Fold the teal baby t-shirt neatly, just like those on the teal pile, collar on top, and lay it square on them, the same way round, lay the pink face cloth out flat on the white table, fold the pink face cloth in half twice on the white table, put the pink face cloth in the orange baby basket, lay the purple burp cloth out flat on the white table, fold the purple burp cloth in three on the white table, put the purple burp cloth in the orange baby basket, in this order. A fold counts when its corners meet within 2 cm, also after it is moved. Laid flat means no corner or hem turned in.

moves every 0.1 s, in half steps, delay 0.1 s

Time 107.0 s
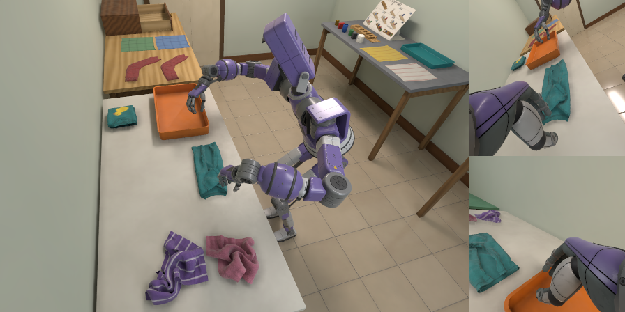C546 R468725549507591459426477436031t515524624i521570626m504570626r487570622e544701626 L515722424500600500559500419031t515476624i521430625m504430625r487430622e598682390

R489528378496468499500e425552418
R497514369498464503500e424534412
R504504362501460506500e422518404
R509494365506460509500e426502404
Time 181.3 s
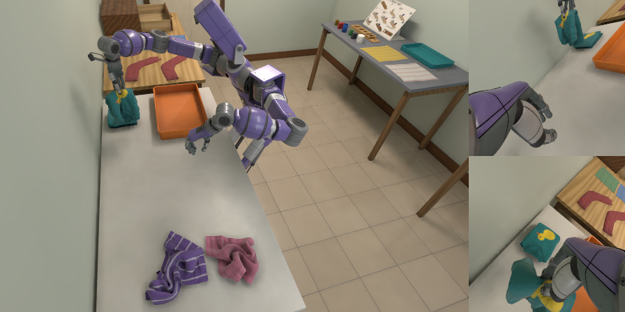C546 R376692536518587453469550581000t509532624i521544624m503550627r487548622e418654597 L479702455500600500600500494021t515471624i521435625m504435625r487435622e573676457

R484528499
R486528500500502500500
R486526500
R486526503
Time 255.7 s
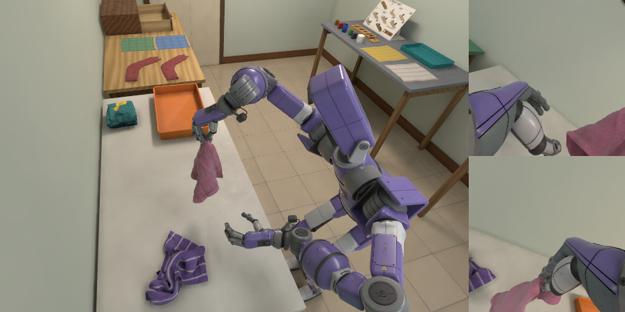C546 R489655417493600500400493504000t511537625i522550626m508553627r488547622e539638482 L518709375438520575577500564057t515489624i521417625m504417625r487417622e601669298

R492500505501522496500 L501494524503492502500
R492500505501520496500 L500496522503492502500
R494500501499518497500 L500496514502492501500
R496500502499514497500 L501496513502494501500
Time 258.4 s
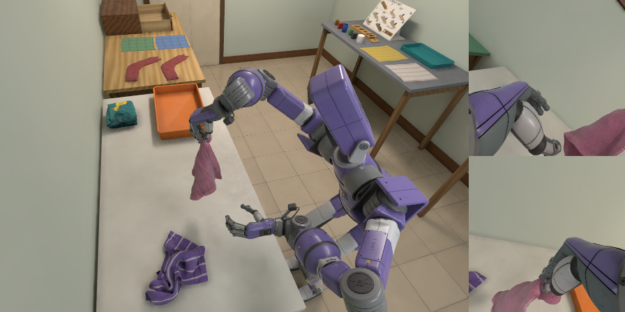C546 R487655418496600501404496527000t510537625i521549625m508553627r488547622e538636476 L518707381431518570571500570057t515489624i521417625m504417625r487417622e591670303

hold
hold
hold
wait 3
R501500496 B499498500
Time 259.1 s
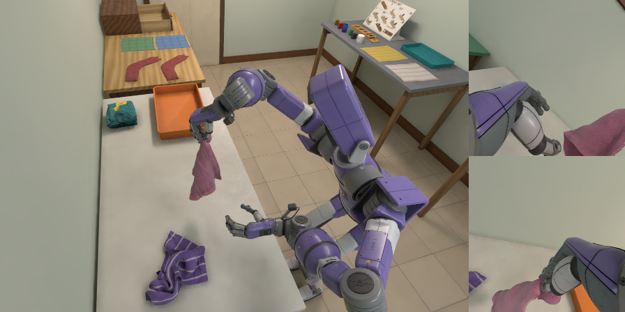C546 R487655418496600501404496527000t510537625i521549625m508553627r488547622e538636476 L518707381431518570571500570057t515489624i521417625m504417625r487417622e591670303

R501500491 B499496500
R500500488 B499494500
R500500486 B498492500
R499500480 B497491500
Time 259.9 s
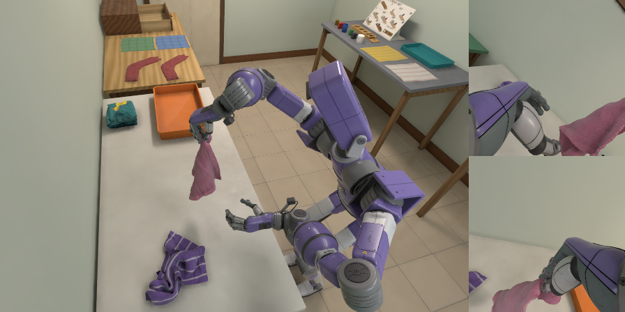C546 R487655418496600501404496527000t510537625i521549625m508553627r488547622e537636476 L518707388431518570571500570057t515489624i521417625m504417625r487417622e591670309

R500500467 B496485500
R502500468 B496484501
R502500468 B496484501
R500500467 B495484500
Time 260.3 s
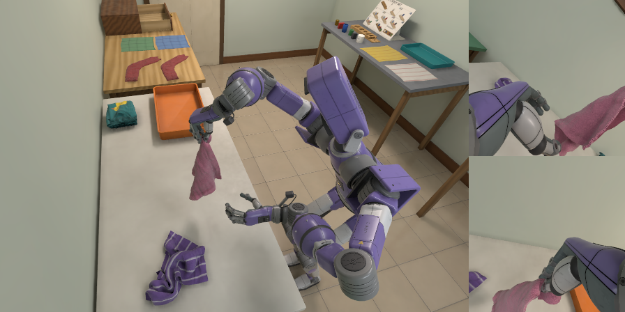C546 R486655418496600501404496527000t510537625i521549625m508553627r488547622e537635477 L518707395431518570571500570057t515489624i521417625m504417625r487417622e590670316

R501500465e506492468 B495484500
R503500466 B496484500
R501500472 B496485500
R500500471 B497486500
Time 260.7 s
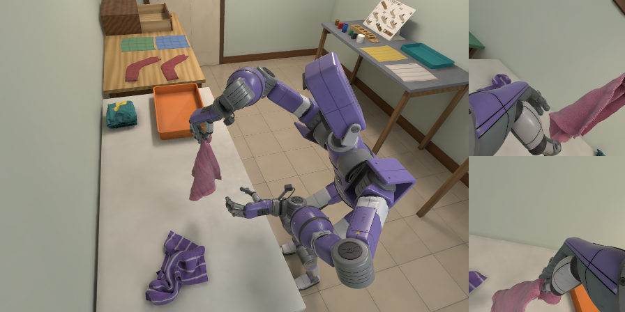C546 R487655418496600501404496527000t510537625i521549625m508553627r488547622e538634477 L518707402431518570571500570057t515489624i521417625m504417625r487417622e590670323

R500500474 B497488500
R502500475 B497489500
R500500478 B497490500
R500500481 B498491500
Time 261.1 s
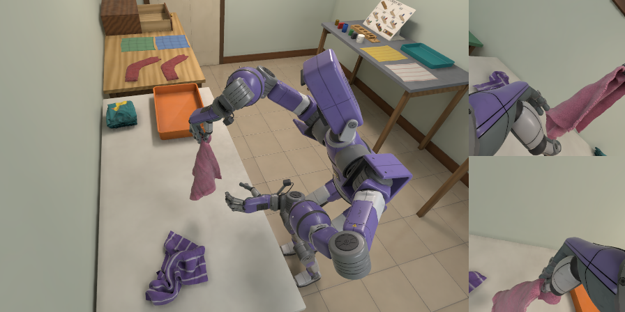C546 R487655418497600501404496527000t510537625i521549625m508553627r488547622e538634477 L518707407431518570571500570057t515489624i521417625m504417625r487417622e590670328

R499500487 B498493500
R500500488 B499495500
hold
hold
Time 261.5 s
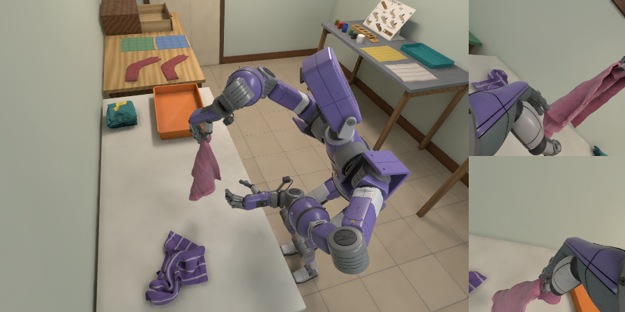C546 R486655418496600501404496527000t510537625i521549625m508553627r488547622e538634477 L517707410431518570571500570057t515489624i521417625m504417625r487417622e590670331

hold
hold
hold
hold
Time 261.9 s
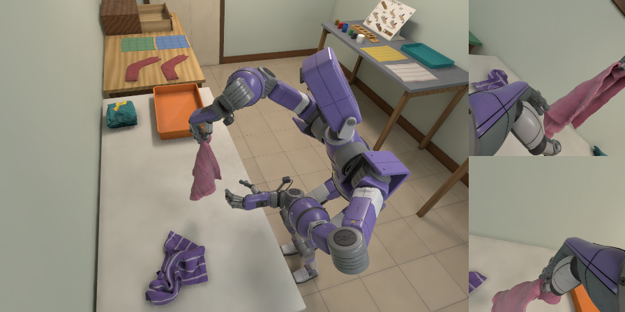C546 R486655418496600501404496527000t510537625i521549625m508553627r488547622e538634477 L517707409431518570571500570057t515489624i521417625m504417625r487417622e590670331

hold
hold
hold
hold
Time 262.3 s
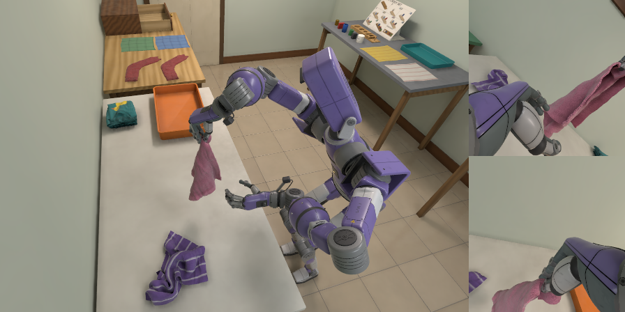C546 R486655418496600501404496527000t510537625i521549625m508553627r488547622e538634477 L517707409431518570571500570057t515489624i521417625m504417625r487417622e590670331

hold
hold
hold
hold
hold
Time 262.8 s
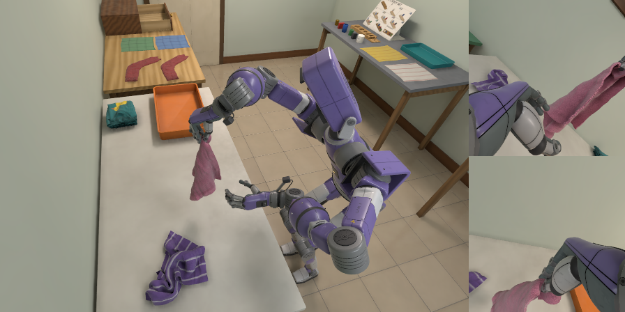C546 R486655418496600501404496527000t510537625i521549625m508553627r488547622e538634477 L517707409431518570571500570057t515489624i521417625m504417625r487417622e590670331

hold
hold
hold
hold
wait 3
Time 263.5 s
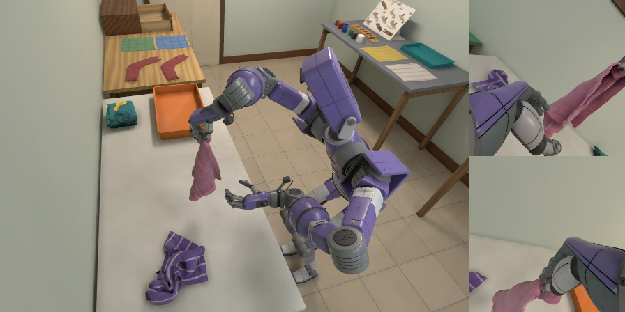C546 R486655418496600501404496527000t510537625i521549625m508553627r488547622e538634477 L517707409431518570571500570057t515489624i521417625m504417625r487417622e590670331

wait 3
Lt500498500i500501500m500501500r500501500
L501498503500496500500t500493500i500507500m500506500r500506500
L499498504502492501500t500488500i500512500m500512500r500512500
R500500500 L498496511502486504500t500488500i500512500m500512500r500512500
L496496514504482505500t500492499i500504499m500502499r500505500e477564514
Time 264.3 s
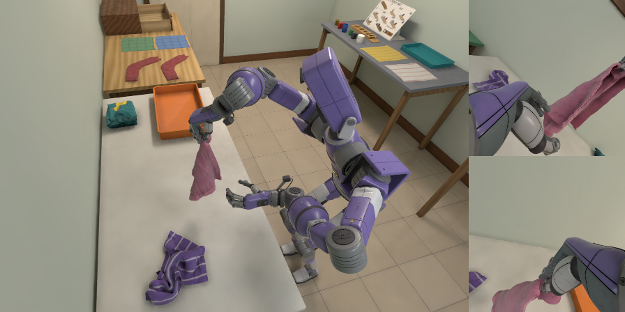C546 R486655418496600501404496527000t510537625i521549625m508553627r488547622e538634477 L517707410429517568569500572045t515483624i521423625m504423625r487423622e588670332

L495496516504480505500t500501500i500501500m500501500r500501500e488606511
L491496511504476505500t500499500i500501500m500502500r500501500e481598521
L488496511504478505500t501491499i499506500m500505500e468560534
L487496516502480504500t500499500i500501500m500501500e461538542
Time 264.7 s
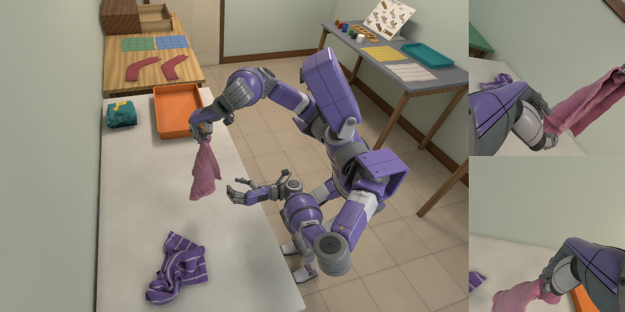C546 R486655417496600501404496527000t510537625i521549625m508553627r488547622e538634477 L516705412419513558558500581034t515478624i521429625m504428625r487429622e584686336

L485498516502482504500t500496500i500502500m500502500e462530540
L485496516502484504500t499504501i500498501m500499501e467524536
L483498515502488504500m500500501
L482498517501492503500i500499500m500499500
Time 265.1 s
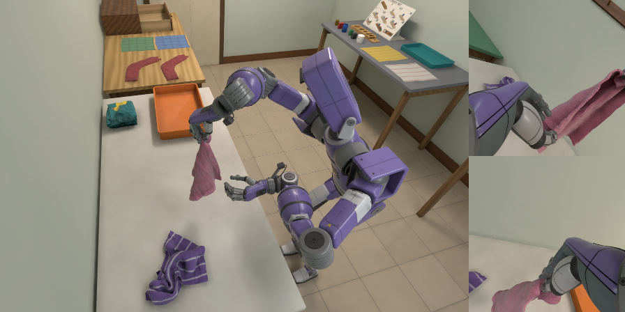C546 R486655418496600501404496527000t510537625i521549625m508553627r488547622e538634477 L512705415412510547547500588027t515473624i521431625m504431625r487430622e576693344

L480500516t500501500
L479500515500498500500e489516521
L477500514e494520517
L472502513e492518519
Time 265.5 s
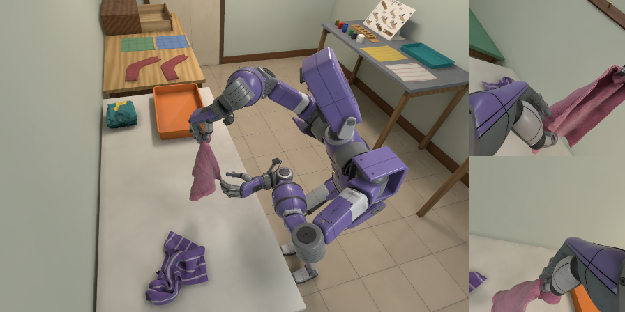C546 R486655418496600501404496527000t510537625i521549625m508553627r488547622e538634477 L508704418410509543544500590030t515476624i521431625m504430625r487430622e573695349

L472502513e492510516
L476504511500500500500e493510515
L481502507e496512509
L487502506e500514507
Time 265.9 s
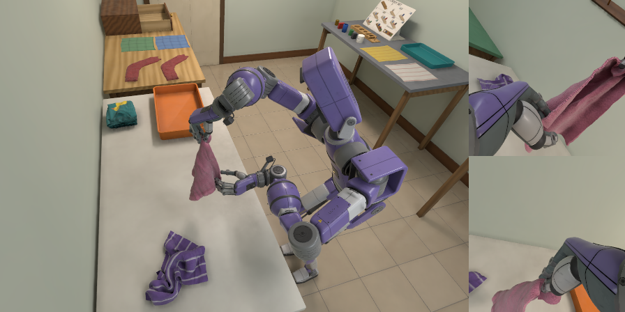C546 R486655418496600501404496527000t510537625i521549625m508553627r488547622e538634477 L503705420410509543543500590030t515476624i521431625m504430625r487430622e571698352

hold
hold
hold
hold
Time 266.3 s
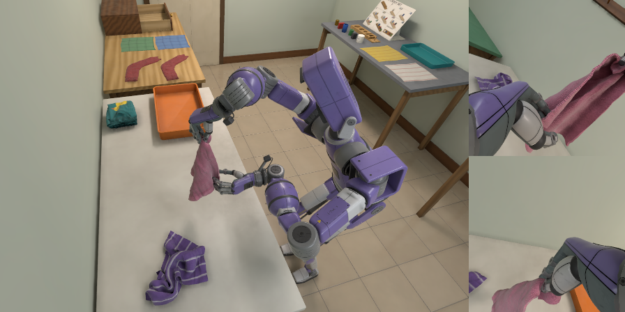C546 R486655418496600501404496527000t510537625i521549625m508553627r488547622e538634477 L501705421410509543543500590030t515476624i521431625m504430625r487430622e571700353

hold
hold
hold
hold
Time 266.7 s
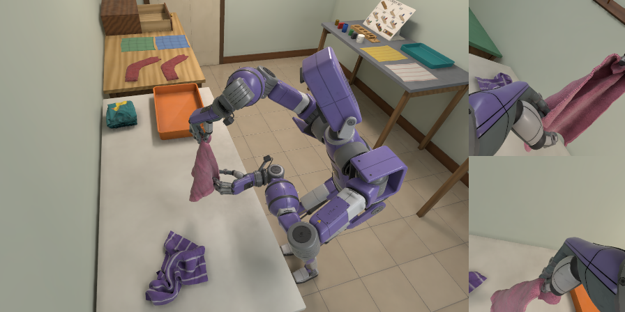C546 R486655418496600501404496527000t510537625i521549625m508553627r488547622e538634477 L501705421410509543543500590030t515476624i521431625m504430625r487430622e571700353

hold
hold
hold
hold
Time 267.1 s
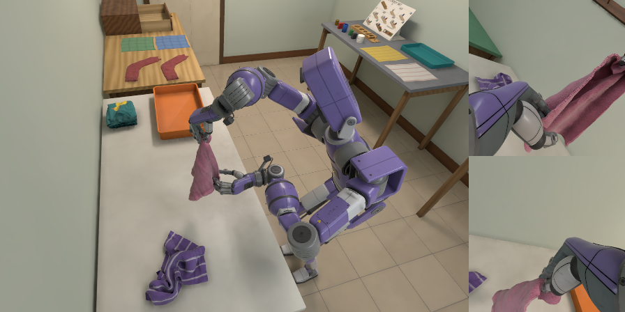C546 R486655418496600501404496527000t510537625i521549625m508553627r488547622e538634477 L501705421410509543543500590030t515476624i521431625m504430625r487430622e571700353

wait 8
Lt500496500i500503500m500504500r500504500
Lt500495500i500504500m500505500r500505500
Lt500495500i500504500m500505500r500505500
Lt500495500i500504500m500505500r500505500
Lt500496500i500504500m500505500r500505500
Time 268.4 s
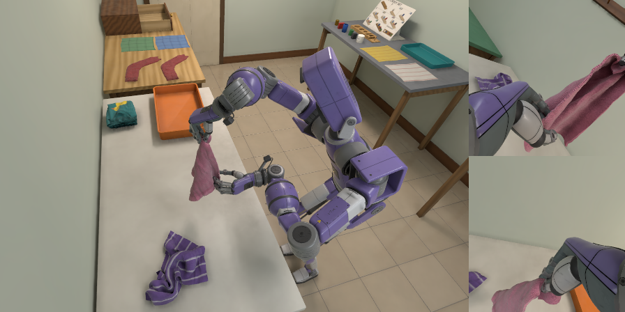C546 R486655418496600501404496527000t510537625i521549625m508553627r488547622e538634477 L501705421410509543543500590022t515472624i521434625m504435625r487434622e571700353

Lt500496500i500504500m500505500r500505500
Lt500496500i500505500m500505500r500505500
Lt500496500i500505500m500505500r500505500
Lt500495500i500505500m500506500r500506500
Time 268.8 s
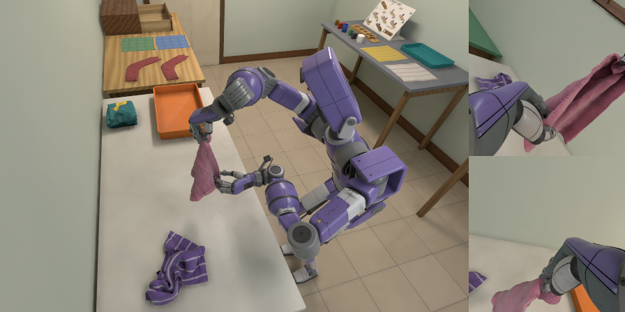C546 R486655418496600501404496527000t510537625i521549625m508553627r488547622e538634477 L501705421410509543543500590012t515467624i521439625m504441626r487440622e571700353

Lt500495500i500505500m500506500r500506500
Lt500495500i500505500m500506500r500506500
Lt500495500i500505500m500506500r500506500
Lt500494499i500506499m500506499r500506500
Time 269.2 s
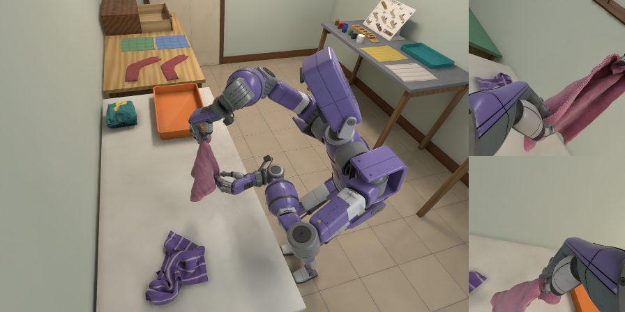C546 R486655418496600501404496527000t510537625i521549625m508553627r488547622e538634477 L501705421410509543543500590001t515462625i521444626m504447626r487448622e571700353

Lt500492499i500507499
Lt500496499i500508498
Lt500494498i499504498
Lt502480493i498511496m501508497
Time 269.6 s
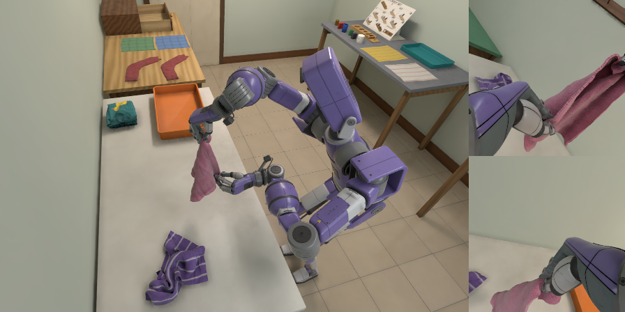C546 R486655418496600501404496527000t510537625i521549625m508553627r488547622e538634477 L501705421410509543543500590000t515463626i522447627m503450627r487453622e571700353

Lt504468486i498517492m501511494
Lt505461481i498523490m502513493
hold
hold
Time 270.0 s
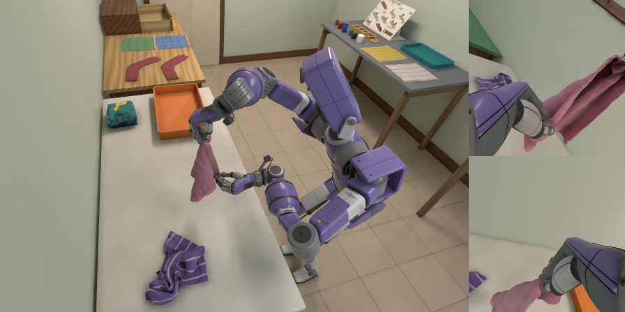C546 R486655418496600501404496527000t510537625i521549625m508553627r488547622e538634477 L501705421410509543543500590000t512462625i518446626m502452626r487454622e571700353

Li499523489
hold
hold
hold
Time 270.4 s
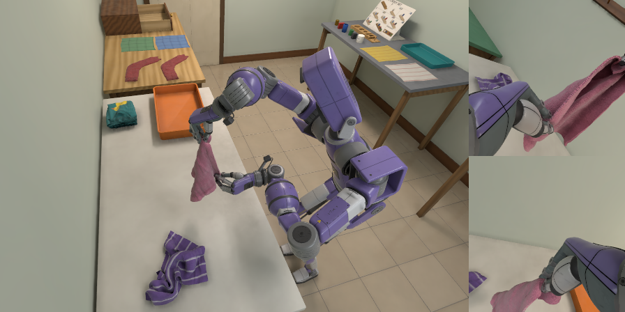C546 R486655418496600501404496527000t510537625i521549625m508553627r488547622e538634477 L501705421410509543543500590000t513460625i521448626m502452626r487454622e571700353

hold
L499500497501504503500e508508491
R500500500500498500500 L501500491502508504500e520514480
R500498500500496500500 L501500484504514505500e535514465
R502498501500494500500 L501498479505520508500e543504456
